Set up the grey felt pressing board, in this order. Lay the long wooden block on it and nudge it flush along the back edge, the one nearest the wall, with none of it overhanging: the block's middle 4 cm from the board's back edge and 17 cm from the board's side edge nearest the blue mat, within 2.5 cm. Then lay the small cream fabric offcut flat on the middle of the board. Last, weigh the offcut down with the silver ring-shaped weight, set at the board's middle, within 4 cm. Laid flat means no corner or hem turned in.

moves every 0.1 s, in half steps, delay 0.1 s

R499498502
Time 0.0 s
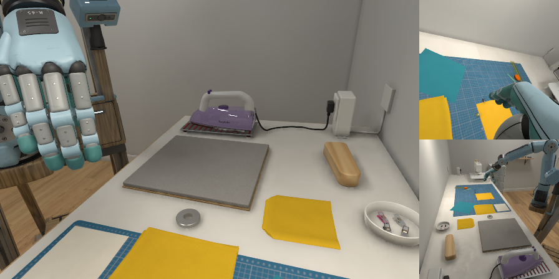C525 R463528320500600500545500411096t515488623i521606624m504606625r487607622l472604602e380446405

R508500508500498500500t500503501i500497501m500496500r500496500l500497501
R526504520500494500500t500505501i500495501m500495500r500495500l500497502
R551510539500488500500m500495500r500495500
R576518557500482500500t500504500i500495500m500495500r500495500
R596522571500478500500t500506501i500497500m500498500r500497500l500497501
R606526578500476500500t500519502i500491501m500495500l500497501
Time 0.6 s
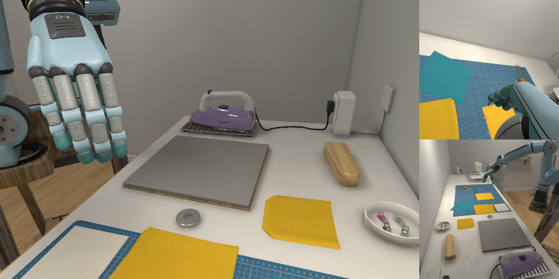C525 R470530325500600500550500414092t515493624i521600625m504600625r488601622l472602604e385447407

R609526582500474500500t500504501i500498500m500499500l500499501
R612526583500474498500t500496499i500502500
R612526583500474498500
R612526583500474498500l500499501
R612526583500474500500
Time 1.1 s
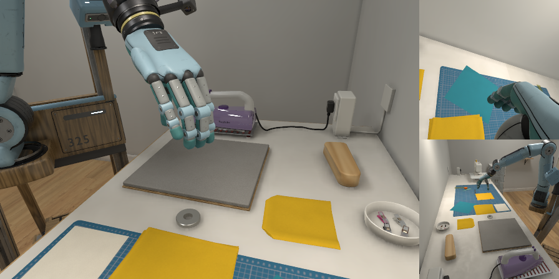C525 R493535342500600500565500424085t515498625i521598626m504598625r488599622l472599605e399451413

R612526583500474500500
R612526583502474500500e570532517
R610526584501474498500
R609526582501474498500
R609526582500474498500
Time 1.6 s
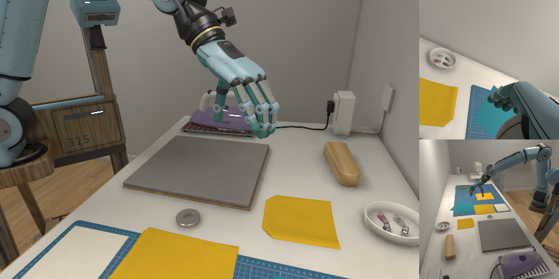C525 R517541359499600500578501438087t515496624i521598626m504598625r488599622l472597606e414457416

R611526581500474500500
R612526583500474500500
R612526583500474500500
R609526582500474498500
R609528582501474498500
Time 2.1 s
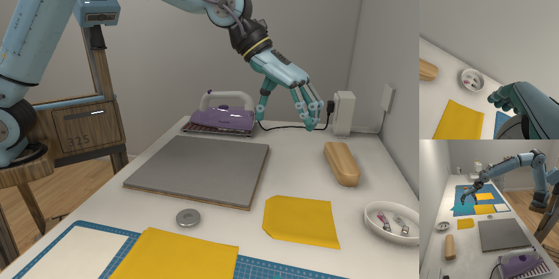C525 R541547376499600500589501454087t515496624i521598626m504598625r488599622l472597606e429467417

R609534580501474498500
R607542580501474498500
R604548577500474498500
R602556575500478498500
R599564572500484500500
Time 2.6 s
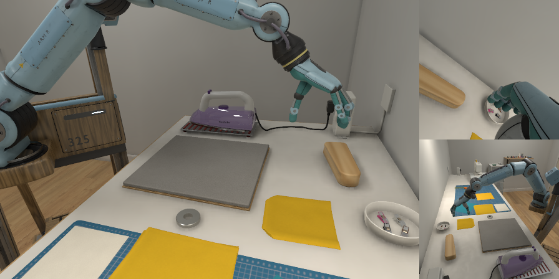C525 R564555393500600500596500472087t515496624i521598626m504598625r488599622l472597606e446481416

R594574571
R589580568
R584586563
R579586558
R564578550
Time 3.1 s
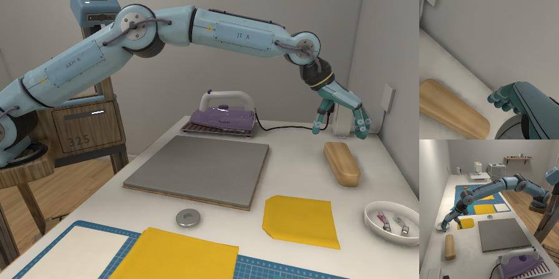C525 R584571407499600500598501479087t515496624i521598626m504598625r488599622l472597606e462507418

R547562538
R529538524
hold
hold
hold
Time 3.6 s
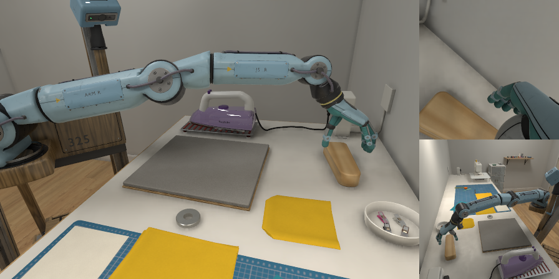C525 R594584415499600500598501479087t515496624i521598626m504598625r488599622l472597606e471536415

hold
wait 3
R496492501
hold
hold
R496496499
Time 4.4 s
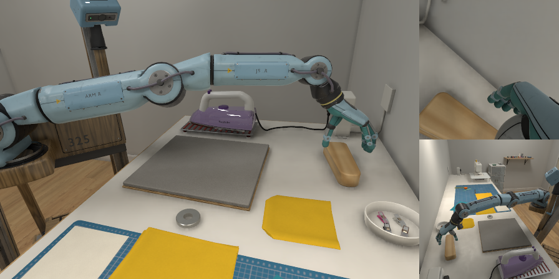C525 R594583415499600500598501479087t515496624i521598626m504598625r488599622l472597606e471536415

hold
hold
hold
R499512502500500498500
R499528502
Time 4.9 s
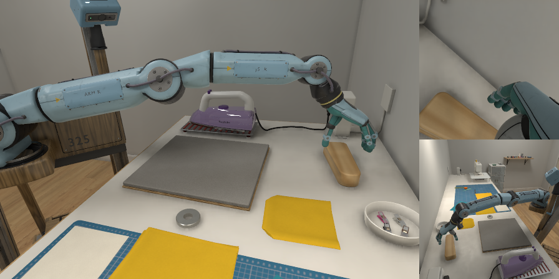C525 R594583415499600500598500479087t515496624i521598626m504598625r488599622l472597606e471534415

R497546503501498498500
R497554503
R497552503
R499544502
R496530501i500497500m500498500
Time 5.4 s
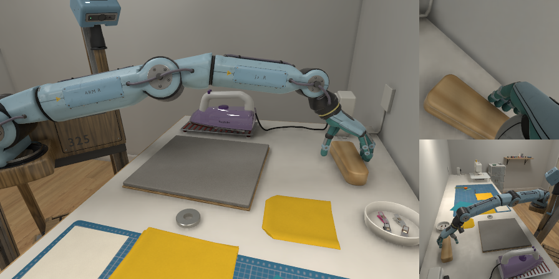C525 R594592415501600500598499480089t515496624i521600625m504600625r488599622l472597606e471533417

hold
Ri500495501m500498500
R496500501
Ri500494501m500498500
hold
